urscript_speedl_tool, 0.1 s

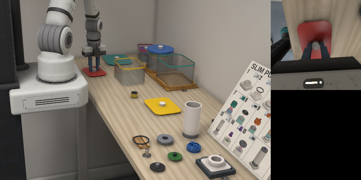R -185 649 1821, 0 100 0, 89 0 46, 25. Base. Camera 671, 1 38 92, 100 -4 0

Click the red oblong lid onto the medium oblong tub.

speedl(in_tool([0.003, 0.001, -0.049, 0.00, 0.00, 0.00]), a=5)
rq_move(253)
set_base([0.000, 0.000, 0.00])
